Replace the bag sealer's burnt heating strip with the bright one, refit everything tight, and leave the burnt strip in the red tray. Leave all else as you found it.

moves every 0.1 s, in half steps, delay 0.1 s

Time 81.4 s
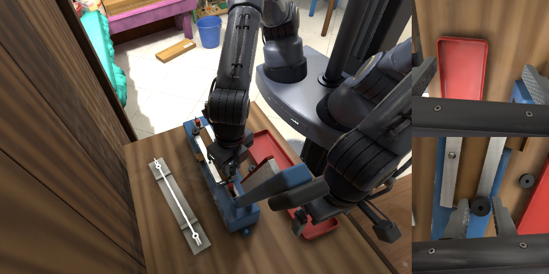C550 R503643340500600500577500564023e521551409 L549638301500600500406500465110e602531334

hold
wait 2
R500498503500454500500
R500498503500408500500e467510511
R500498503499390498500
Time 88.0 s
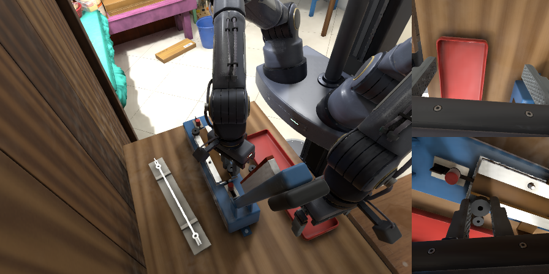C550 R503643340500600500428500569024e508556413 L549638301500600500406500465110e602532335

R501498504502388499500
R501498504502388499500
R501498504502390499500
R500498503500390500500
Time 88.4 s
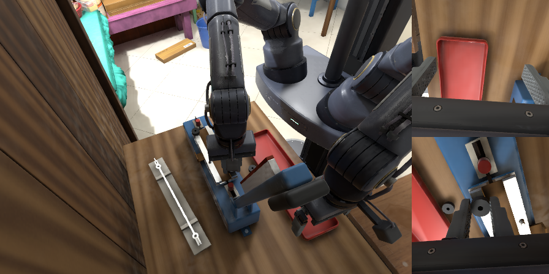C550 R503643340500600500402500483024e503560415 L549638301500600500406500465110e602531334

R500498503500388500500
R500498503502390499500e479526503
R500498503502388499500
R500498503502388499500
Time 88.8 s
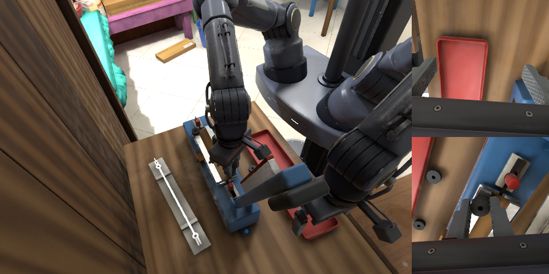C550 R503643340499600500446500416024e499564416 L549638301500600500406500465110e602531334

R500498503502390499500
R500498503502390499500
R500498503500392500500e483524502
R500498503500388500500
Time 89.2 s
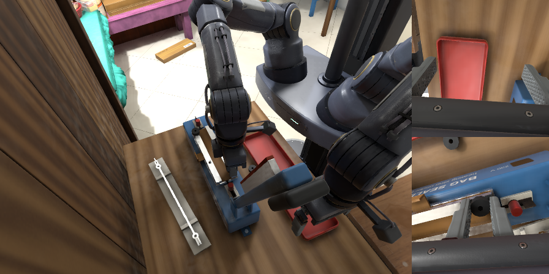C550 R503643340500600500526500404024e496568416 L549638301500600500406500465110e602531334

R500498503500394500510
R500498503500430500500
R500498503500470500500
R501498502500492500500
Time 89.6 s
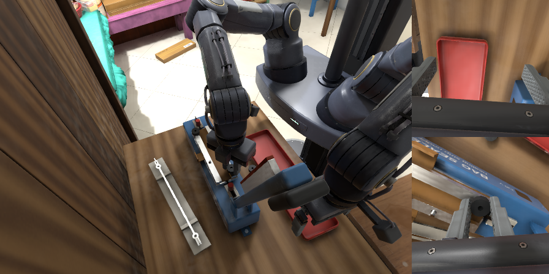C550 R503643340500600500581500441024e493572417 L549638301500600500406500465110e602531334

hold
hold
hold
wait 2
R501498504500546500500
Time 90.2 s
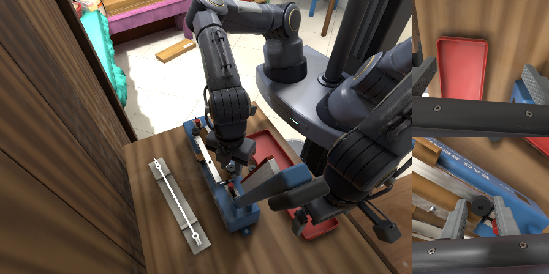C550 R503643340499600500585500447034e493572417 L549638301500600500406500465110e602531334

R501498504500592500500
R501498502500612500500e510488496
R501498502500610500500
R500498503500610500500
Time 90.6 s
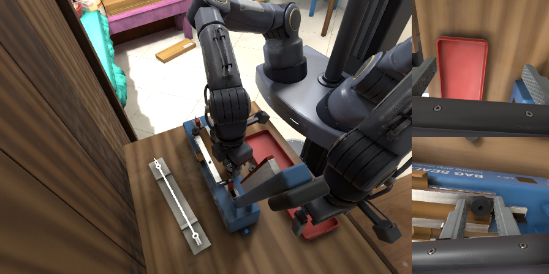C550 R503643340500600500545500411034e495569416 L549638301500600500406500465110e602531334

R500498503500608500500
R501498502500612500500
R503498503500610500500e513486497
R501498504498610501500
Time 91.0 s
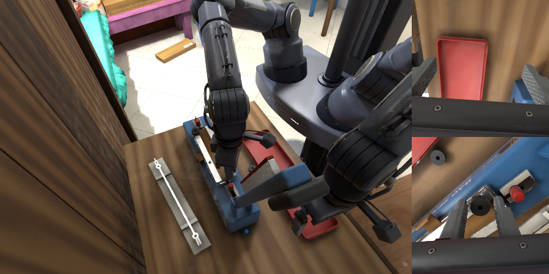C550 R503643340500600501464501407034e498565416 L549638301500600500406500465110e602531334

R500500503500612500500
R501498502500612500500
R500498503500612500500
R501498504500612500500e516488494
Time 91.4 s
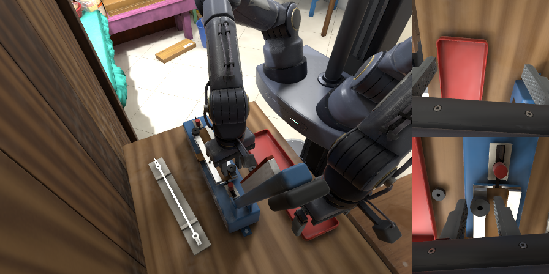C550 R503643340500600500411500454034e502561415 L549638301500600500406500465110e602531334

R500498503500612500500
R501498502500612500500
R501498502500612500500
R503498503500612500500
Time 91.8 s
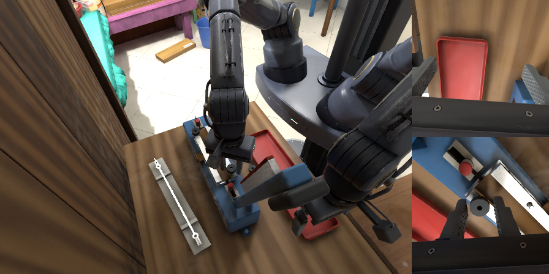C550 R503643340500600500410500544034e506558414 L549638301500600500406500465110e602531334

R501498504500610500500
R500498503500608500500e520490493
R500498503500612500500
R500498503500610500500
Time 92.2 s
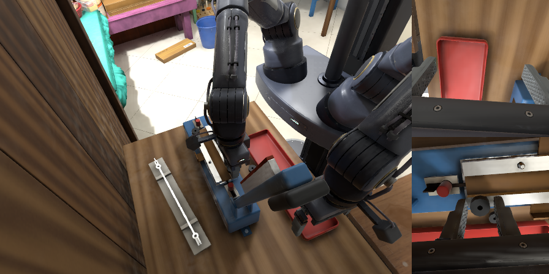C550 R503643340500600500473500596034e512554412 L549638301500600500406500465110e602531334

R501498502500610500500
R501498502500610500500
R500498503501604502479e522494491
R500498503500570500500
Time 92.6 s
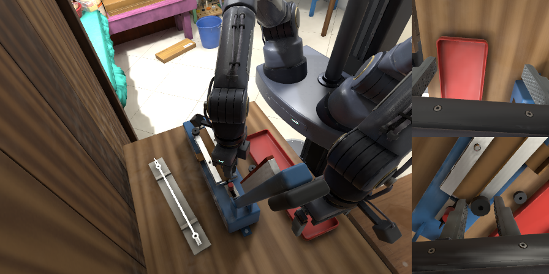C550 R503643340501600500553500585034e518552410 L549638301500600500406500465110e602531334

R501500502500524500500
R501500504500462500500
R503498503500412500500
R500498503498392501500
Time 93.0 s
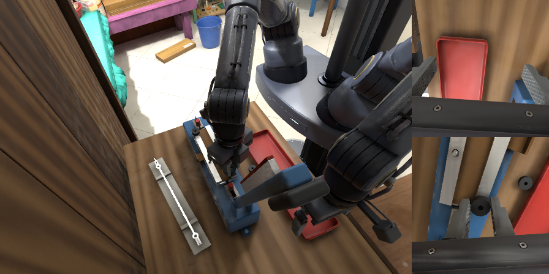C550 R503643340500600500568500574024e519552410 L549638301500600500406500465110e602531334

R500498503498390501500
R500498503500390500500
R500498503499388498500
R500498503499388498500
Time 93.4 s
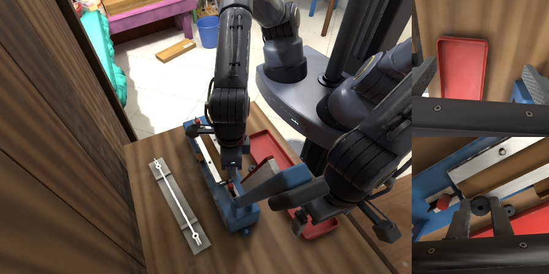C550 R503643340500600500493500600024e513554412 L549638301500600500406500465110e602531334

R500498503500390500500e470520508
R500498503500390500500
R500498503500390500500
R500498503500388500500
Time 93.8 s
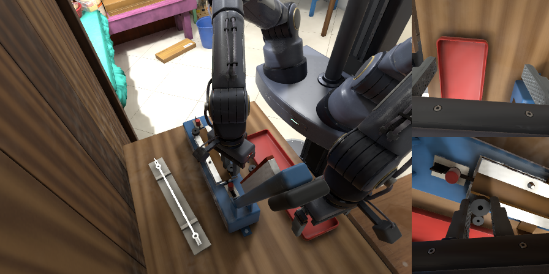C550 R503643340500600500428500569024e507557414 L549638301500600500406500465110e602531334

R500498503500388500500
R500498503500390500500
R500498503500390500500
R500498503500390500500e477524504
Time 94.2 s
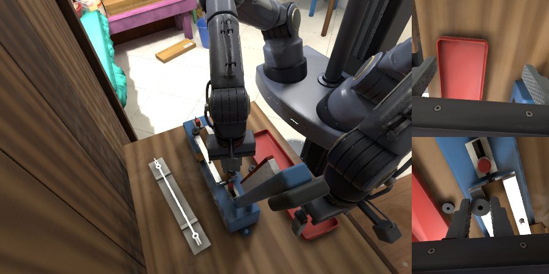C550 R503643340500600500402500482024e503560415 L549638301500600500406500465110e602531335

R500498503500392500500
R500498503500388500500
R500498503500388500500
R500498503500388500500
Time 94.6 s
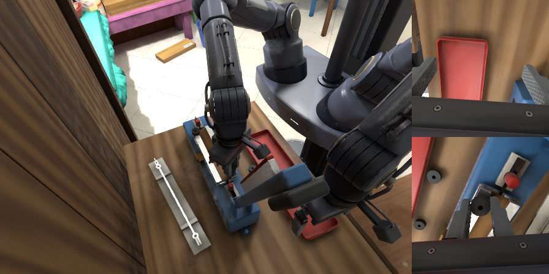C550 R503643340500600500446500416024e499564416 L549638301500600500406500465110e602532335

R500498503500388500500
R500498503500390500500e483524502
R500498503500390500500
R500498503500388500500
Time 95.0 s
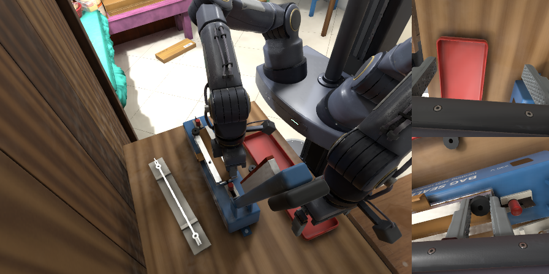C550 R503643340500600500517500401024e495568417 L549638301500600500406500465110e602532335

R500498503500398500510
R500498503500434500509
R500498503500478500500
R500498503500534500500e500500497
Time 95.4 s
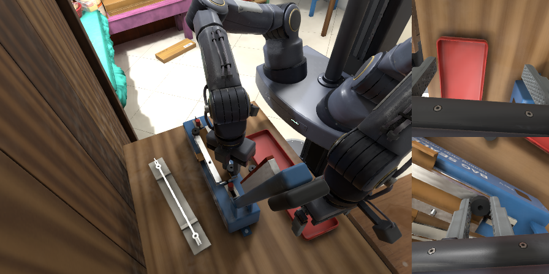C550 R503642340500600500583500444024e493571417 L549638301500600500406500465110e602532335

R503498503500580500500
R503498503500600500500
R503498503500604500500
R503498503500604500500e512488495
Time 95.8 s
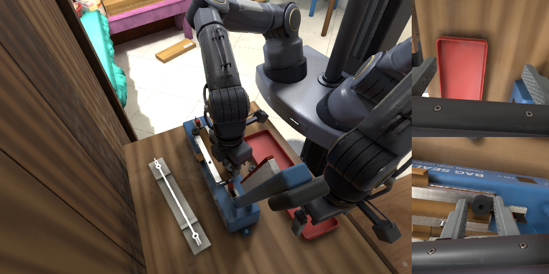C550 R503642340500600500556500417033e495569417 L548638301500600500406500465110e602531334

R503498503500602500500
R501498502500602500500
R500498503500606500500
R500498503500604500500
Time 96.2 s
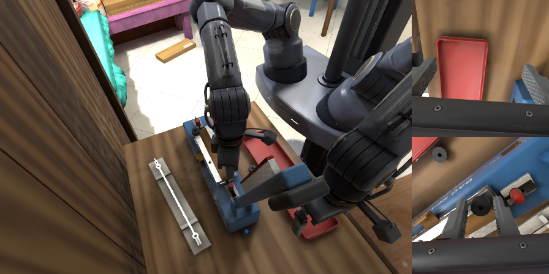C550 R503642340500600500472500404033e498566416 L549638301500600500406500465110e602531334

R501498502500604500500e513488494
R501498502500602500500
R500498503500604500500
R501498504500606500500
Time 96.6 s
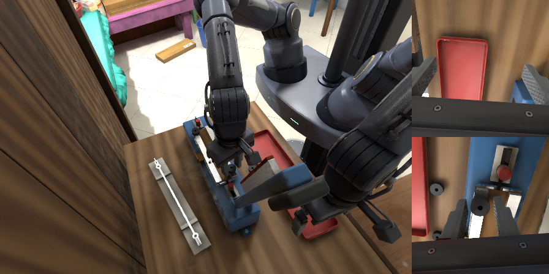C550 R503642340500600500413500451033e501562415 L549638301500600500406500465110e602531334

R503498503500604500500
R501498502500604500500e516490494
R500498503500604500500
R500498503500604500500
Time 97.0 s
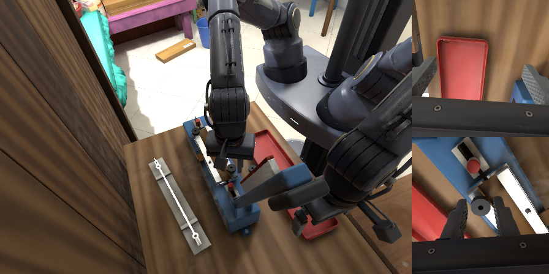C550 R503642340500600500404500529033e505558414 L549638301500600500406500465110e602531334

R501498502500604500500
R501498502500604500500
R501498504500604500500
R501498504500604500500e520490493
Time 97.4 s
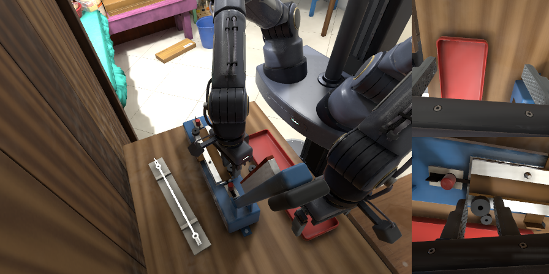C550 R503642340500600500452500588033e510555413 L549638301500600500406500465110e602531334

R500498503500602500500
R501498502500604500500
R501498502500604500500
R500498503501604502500
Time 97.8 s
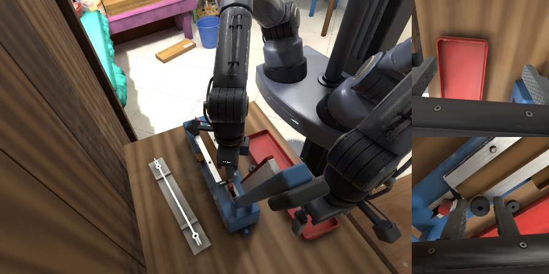C550 R503642340501600500528500596033e515553411 L549638301500600500406500465110e602531334

R500498503501596502479
R501500502498564501500e512498495
R500500503498528501500
R501498504500508500500
